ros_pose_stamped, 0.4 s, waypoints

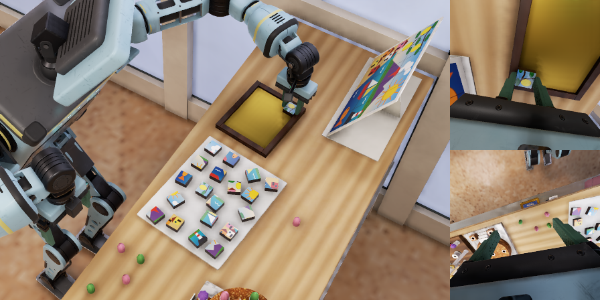R 357 -244 224, 0 0 -100, 0 100 0, 110. L 533 497 33, -1 -1 -100, -100 3 1, 35. Base. Camera 1023 -700 1579, -29 50 -81, 82 57 5
right_pose: {position: {x: 0.3566, y: -0.2439, z: 0.2236}, orientation: {x: 0.000, y: 1.000, z: 0.000, w: 0.000}}
right_gripper: {position: 0.1100}
left_pose: {position: {x: 0.5332, y: 0.4971, z: 0.0327}, orientation: {x: 0.697, y: -0.717, z: -0.001, w: 0.005}}
left_gripper: {position: 0.0355}
base: {forward: 0.0000, left: 0.0000, turn_left: 0.000}

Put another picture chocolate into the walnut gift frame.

right_pose: {position: {x: 0.3569, y: -0.2437, z: 0.2235}, orientation: {x: 0.000, y: 1.000, z: 0.000, w: 0.000}}
left_pose: {position: {x: 0.5334, y: 0.4979, z: 0.0322}, orientation: {x: 0.697, y: -0.717, z: -0.001, w: 0.005}}
left_gripper: {position: 0.0505}
base: {forward: 0.0000, left: 0.0001, turn_left: 0.000}
